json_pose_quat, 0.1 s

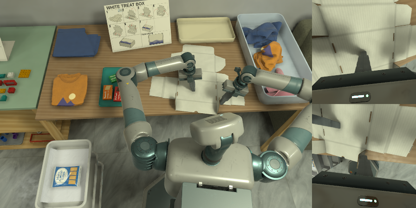R 522 -138 820, -4 29 -96, 0 -96 -29, 0. L 629 20 775, 1 -26 -97, -1 -97 26, 0. Base. Camera -260 169 1981, 53 5 -85, 11 -99 1
{"right": {"position": [0.522, -0.138, 0.820], "rotation": [0.144, -0.989, -0.003, 0.022], "gripper": 0.000}, "left": {"position": [0.629, 0.020, 0.775], "rotation": [0.130, 0.992, -0.002, 0.004], "gripper": 0.000}, "base": [0.000, 0.000, 0.000]}

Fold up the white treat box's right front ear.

{"right": {"position": [0.522, -0.092, 0.795], "rotation": [0.082, -0.997, 0.000, -0.001]}, "left": {"position": [0.628, 0.020, 0.766], "rotation": [0.131, 0.991, -0.002, 0.002]}}
